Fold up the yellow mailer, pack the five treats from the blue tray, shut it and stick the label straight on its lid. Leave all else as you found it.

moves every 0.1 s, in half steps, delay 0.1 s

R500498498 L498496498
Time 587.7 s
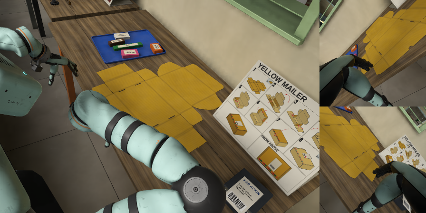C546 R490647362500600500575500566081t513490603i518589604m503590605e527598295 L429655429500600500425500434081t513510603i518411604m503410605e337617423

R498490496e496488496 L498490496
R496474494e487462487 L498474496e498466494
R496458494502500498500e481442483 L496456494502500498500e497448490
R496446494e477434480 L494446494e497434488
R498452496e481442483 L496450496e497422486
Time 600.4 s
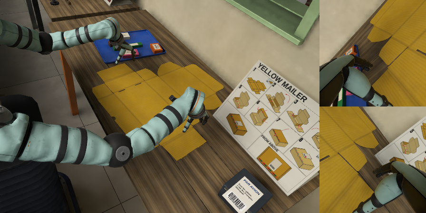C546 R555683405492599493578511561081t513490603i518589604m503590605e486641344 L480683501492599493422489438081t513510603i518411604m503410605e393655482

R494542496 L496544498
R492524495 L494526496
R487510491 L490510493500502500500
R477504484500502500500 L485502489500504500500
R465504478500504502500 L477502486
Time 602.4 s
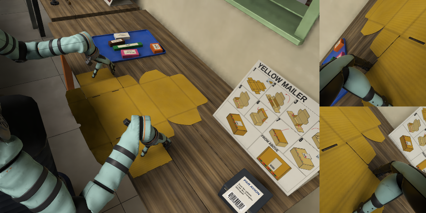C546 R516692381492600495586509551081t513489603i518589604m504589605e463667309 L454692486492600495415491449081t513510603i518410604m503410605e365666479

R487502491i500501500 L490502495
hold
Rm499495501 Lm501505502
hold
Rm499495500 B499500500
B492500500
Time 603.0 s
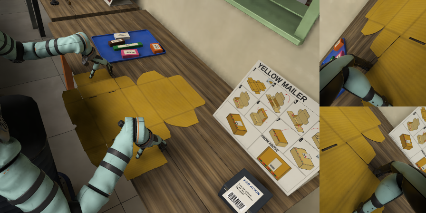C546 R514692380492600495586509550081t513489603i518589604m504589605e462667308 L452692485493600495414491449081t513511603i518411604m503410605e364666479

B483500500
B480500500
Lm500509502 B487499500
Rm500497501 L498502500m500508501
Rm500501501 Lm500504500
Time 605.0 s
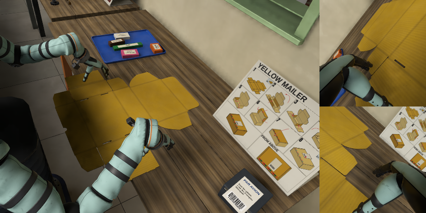C546 R520680375479597513587512548081t513489603i518588604m504590605e464662306 L451683462495600497409495458081t513511603i518411604m503410605e367669471

R527504518531508520500 L520504401502516496500
R527504518531508518500 L520502403500516494500
R527502518531508518500 L518504403500516494500
R527502518531508520500 L518504403500516496500
R527504518529508520500 L520504403500514496500
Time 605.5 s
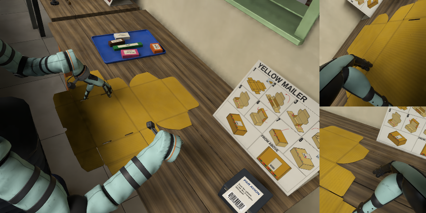C546 R528681381463583542587516546081t513489603i518588604m504590605e466662312 L458685435499600500404499473081t513511603i518411604m503410605e377673459

R525506520529508518500 L518520415500512494500
R525504520529508518500 L512538435500510496500e513500487
R525504522531508520500 L504538462500508498500
R525504520531508520500 L499530490
R525504520529508518500 L496516500503500490500
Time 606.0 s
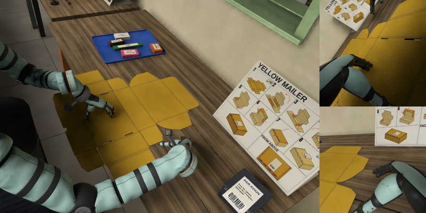C546 R535682387452558566587520546081t513489603i518588604m504590605e469660321 L462693417502600501402502482081t513511603i518411604m503410605e381674454

R525506520529508518500 L494510502509500483500
R525506522529508520500 L494510502514500477500
R523504522529510520500 L494510502516500471500
R509498521529510520500 L494510502518500469500
R493490518527508520500 L494510502518500471500t501498501e483498519
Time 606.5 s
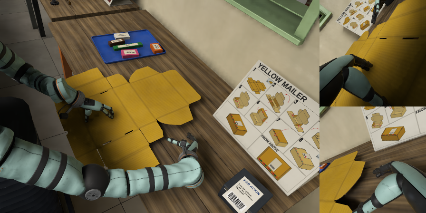C546 R542683393449527582586524546081t513489603i518588604m504590605e474653331 L462693417523596513405525483081t512512603i518411604m503411605e375675457

R489490509517504513500 L496510502511500479500t501497501
R494496504506502504500
R498498500
Lt501497501m501501501
R500496500
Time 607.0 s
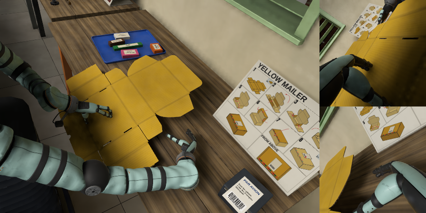C546 R540682395450514585585526546081t513489603i518588604m504590605e473654331 L461693416535592519409538486081t512512603i518411604m503410605e374675458

Lt501496501
R495498516
R483504551
R475506579
R472508588 Lt501495502
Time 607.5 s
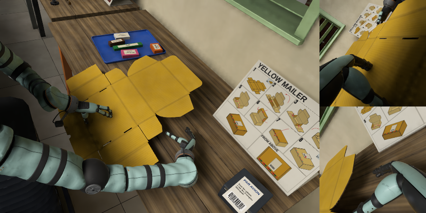C546 R539682400450514585585526546081t513489603i518588604m504590605e472655334 L461693416535592519408538485081t512512602i518411604m503410605e374675458

R468506588
R460500586
R464492568 L502508506498500504500t501494501
R480490533 L504510506493500514500
R494494506 L508510507489500521500t501495501m501502500
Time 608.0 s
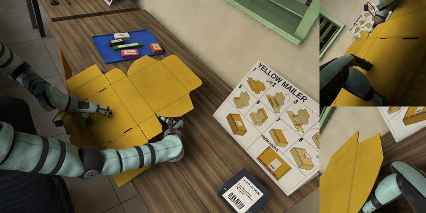C546 R529683423450514585585526546081t512489603i518588604m504590605e466658344 L461693417532593518408535485081t513511603i518411604m504409605e374675458

R498500498 L508510507486500525500m501503501
R498504498 L508510507486500525500
R496504496 L506510506486500527500t501495501e520496495
R492500493t504496499 L504512506486500527500m501503502
R487494491t505495499 L504512504488500523500t501495501
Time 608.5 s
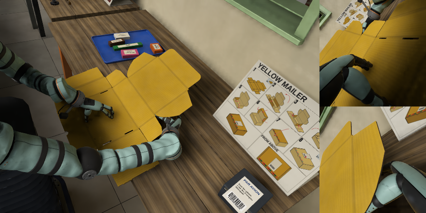C546 R529684423450514585585526546081t510493604i518588604m504590605e465659344 L462693417515599507403516482081t513510603i518411604m504409604e378674456

R479484487t506493499 L502512504491500519500t501495501m501504503
R467470480t506492498e471536460
R456462475t506491498e467538450 Lt500497500
R450468473t506490497 Lt500499500m500504503
R448476471t506491497
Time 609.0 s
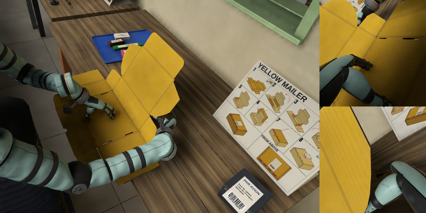C546 R521679419450515586585526545081t511493604i518588604m504590605e458668335 L462693417505600502402506482081t514507604i518411604m504409605e380674455

R446486468 Lt500498500m500505502
R446496468t503492497 L498516502498500506500
R450504471
R454512473t499493497
R459518477502498500500
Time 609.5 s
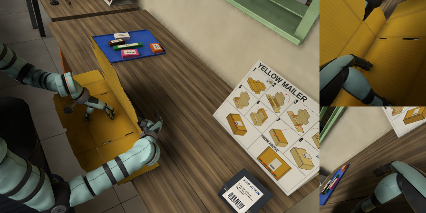C546 R507677410451515586586526545081t518488603i518588604m504590605e446676324 L462693417505600501402505482081t513507603i518411604m503410605e380674454

R479512489t496496498
R514492507
R544480525t495499500
R560482534 Lm501506501
R564492538t495502501
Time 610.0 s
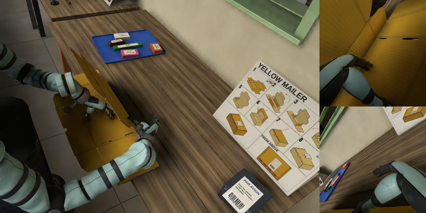C546 R508677411450514585585526546081t515485601i518588604m504590605e450674326 L462693417504600501402504482081t513507603i518411604m503410605e381674454

R566504538t496502501
R562516536t496502501
R550524531t498502501
R539526513498502494500
R536524476495504482500t500501500
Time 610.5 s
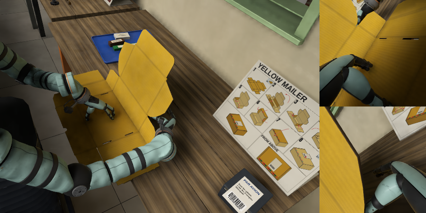C546 R523680420449513585585526547081t511488603i518588604m504590605e461665336 L462693417503600501402503482081t513508603i518411604m503410605e381674454

R533522448494506474500t501501501 Lm501506502
R534520438494506470500t502501501
R527518448496504474500
R514508473497502486500t501500500
hold
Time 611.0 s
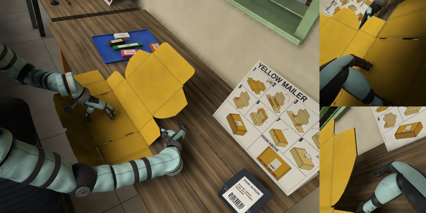C546 R533687408457527586590508543081t512490603i518588604m504590605e464664334 L462693417503600501402503482081t513508603i518411604m503410605e381674454

hold
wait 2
R500498500
R500498502
R500498502
Lm501507501
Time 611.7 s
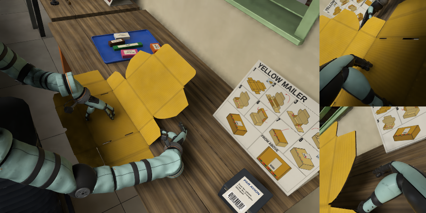C546 R533687407457528586590506543081t512490603i518588604m504590605e464663334 L462693417503600501402503482081t513508603i518411604m503410605e381674454

R500498500
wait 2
Lt501497501
R498496498498500494500
R494494496495502484500
R492492495493504478500 L496514502
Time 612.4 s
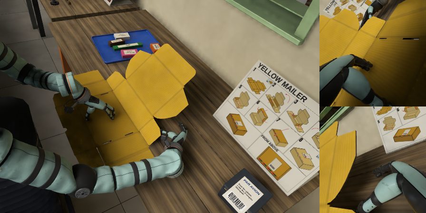C546 R533687407459530586591504542081t512490603i518588604m504590605e464664333 L462693417503600501402503482081t513508603i518411604m503410605e381674454

R492490495494504476500
R485484491495500484500
R467476484494498498500e473522476
R453474485493496510500
R448480495493496514500t501498500 Lm501506502
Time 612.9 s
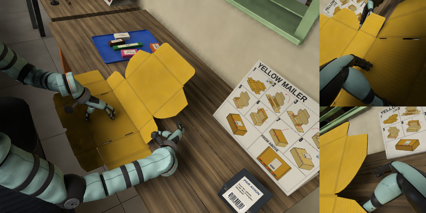C546 R527683404463541583591496542081t512491604i518588604m504590605e455671326 L462693417503600501402503482081t513508603i518411604m503410605e381674454

R452488505493496514500
R453492513493496516500
R455498521493496514500t503498500
R460502529495496512500
R468506536497496510500
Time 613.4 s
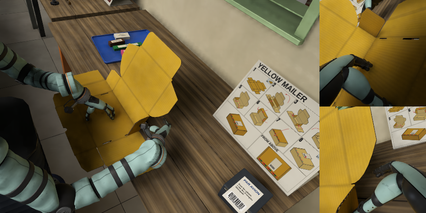C546 R514682408455541579589511544081t513490603i518588604m504590605e451673323 L462693417503600501402503482081t513508603i518411604m503410605e381674454

R475510540t501498500
R483512543502500498500
R489514539505502490500 Lm502506502
R498516536507504484500e493504520
R508520533509504479500e501500514
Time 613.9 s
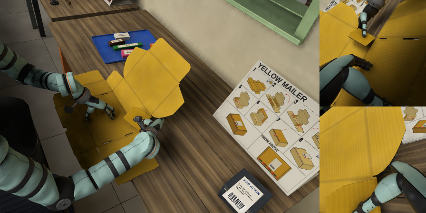C546 R510686417456541580589508545081t514487602i518588604m504590605e449674328 L462693417503600501402503482081t513508603i518411604m504410606e381674454

R512510503509504485500t498502501e509496487
R515490447504504496500e507498448
R516472407502504498500t497503501
R509460396505506490500 Lt499497500
R498454402505506480500t499500500 L500498504500506502500m501506501
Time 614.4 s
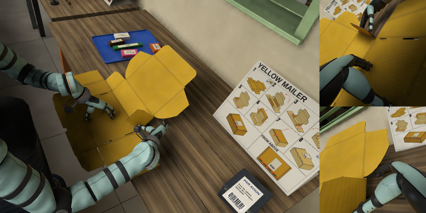C546 R514683403465540585591495540081t513490603i518588604m504590605e448675316 L462693417503600501402503481081t514508603i518411604m503411606e381674454

R485454415504506470500 L503468512500514502500
R468460432504504464500t500499500 L511454523500522500500t499501501m501504500
R449468449506500462500 L516470529500532500500t499503501m499497499
R434478466506496462500e429518481 L518490533500536500500t500503500m499495499
R423486477504492462500e424518491 L518494535498536500500t500503500m499495499
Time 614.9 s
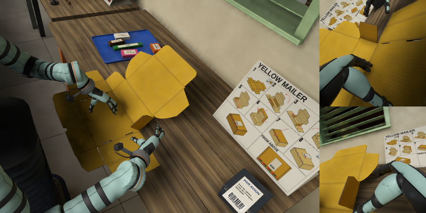C546 R507674387480544587587468537081t512489603i518588604m504590605e437677303 L465687422502600501400502502081t513509604i518411604m504414606e384670461

R419490485504492462500 L520496535498538500500
R419492485504492462500 L520496533498538500500
R417494485502492462500 L518508531500534500500
R417494485502490464500 L514530527500528498500
R417492483504490464500e431492482 L509540517498520498500
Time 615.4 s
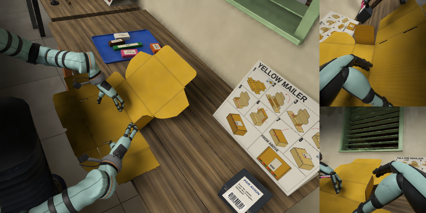C546 R485673382491548587567438541081t512489603i518588604m504590605e414681300 L471688431502600500406502535081t513510603i518411604m504411605e385661473

R417492483504492462500e433488476 L504534506
R417494485504492462500e436482474 L498520500500502500500
R417494485504490462500e437480478 L496516500
R421494485502490464500e442476474
R423496485502492464500e446472466
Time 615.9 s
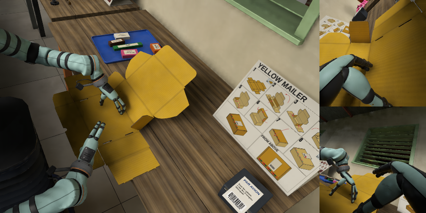C546 R461671377502546589535417543081t512489603i518588604m504590605e391675293 L472693433503600499409503541081t513511603i518411604m503411605e384661473

R423508489506490464500e447474479 Lt500499501
R428526497510488467500e458482491 Lm500499501
R441552508514486469500e482496507 Lt500498500
R461582518520484475500 Lm501499501
R479574519517486485500 Lt501498500
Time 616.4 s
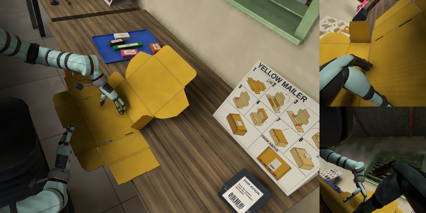C546 R444679376506536593507407536081t512489603i518588604m504590605e382671291 L472693433503600499409504541081t512511603i518411604m503410605e384661473

R491536511
hold
R500500500500498500500 Lt500499501m500499502
hold
R502498500
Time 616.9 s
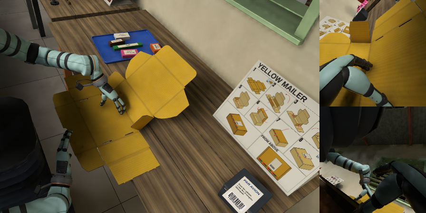C546 R442687378503530595501405530081t512489603i518588604m504590605e385674295 L472693433504600498409504541081t513510603i518411604m503411605e384661473

R511498511
R528498528498498500500
R532480532494498500500e538512500
R523448522488500501500e527500478 Lm501499500
R519432519482500501500e528494470
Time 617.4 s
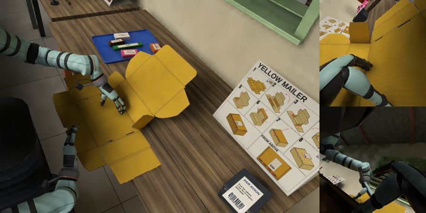C546 R447682383502535594501406535081t516485602i518588604m504590605e391676294 L472693433504600499409504541081t512510603i518411604m502409606e384661473

R520434525476500500500t497505502e546498469 Lt501500499
R528444532472500500500t496507503 Lt501501499
R536454536472500500500t495509503 Lt501502499m503501501
R544462539472500500500t495510503 Lt501504499
R547472543470500500500t495509503e618496504 Lt501505498
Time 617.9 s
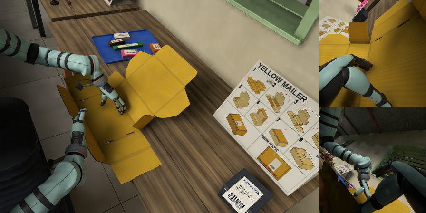C546 R456669392501559581501419559081t514486602i518588604m504590605e414676287 L472693433504600499409504541081t512510603i518411604m502409605e384661473

R551484545470502500500t496509503e609498525 Lt501505497m503501501
R553496544472502500500e596498538 Lm503501501
R553508542474500500500t496509503e581496543 Lt501503498m503501501
R552520539476500498500t496508502 Lm503502501
R525514518484502499500
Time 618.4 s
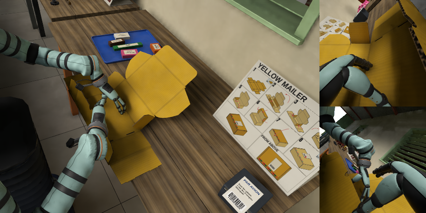C546 R469670402501576564502436576081t514490603i518588604m504590605e435675295 L472693433505600498409505541081t513514600i518411604m503409605e384662473

R475494478500502498500 Lm503503501
R445488450510502499500
R440496438514504499500t497501500
R451510429518502499500t498498500e408486430 Lt499500500m502503502
R467520422520500499500t498497499e410474428 Lm503504502
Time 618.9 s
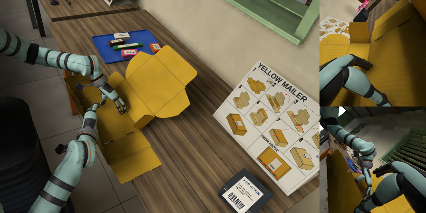C546 R461670393503574567503433574081t511496605i518588604m504590605e428674288 L472693433505600498409505541081t513514600i518411604m504409604e383662473

R491522421520502499500t500496499e424470443
R517518421522502499500t502496499e438480468
R524512437518500499500t503496499 Lm503505502
R512504469
hold
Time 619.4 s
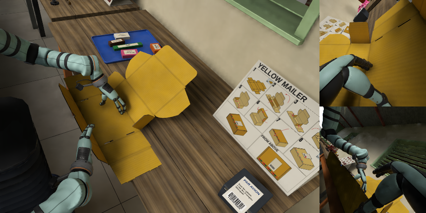C546 R462675374504562578503421562081t512490603i518588604m504590606e410668275 L472693433505600498409505541081t513514600i518411604m503409605e384662473

Lt499500500
R500498500 Lm503505503
R506496498
R518494499500498500500 Lm502506503
R530488508496496500500
R538478525486492501500
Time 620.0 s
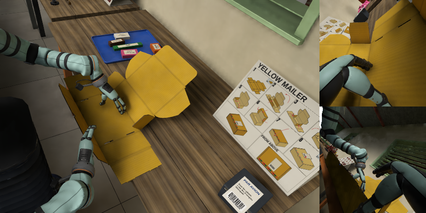C546 R464674374503562578502422562081t512490603i518588604m504590606e415668275 L472693433505600498409506541081t513514600i518411604m503409606e383662473

R537478541478490501500 Lm503506501
R533484550474488500500 Lm503507501
R524490558474488498500 Lt499500500
R514496563474488498500
R504502564472486498500
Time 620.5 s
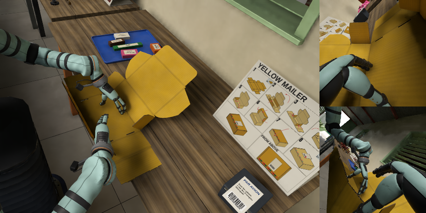C546 R472671385496576565496435576081t513488603i518588604m504590605e441662277 L472693433505600498409506541081t513514600i518411604m503410605e383662473

R492508566472486496500t500503501
R480514565474486496500
R470518558478486497500t500504501e544504567
R459522547480486497500
R451526539484488497500
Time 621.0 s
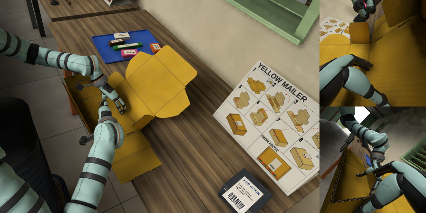C546 R468676403491591541482458589081t512489603i518588604m504590606e463659297 L472693433505600498409506541081t513514600i518411604m503410605e383662473

R446530527486488495500 Lm503507502
R443536512488486495500t501502501
R474512498494496500500
R527468482504516504500t501501500
R562440468510524503500
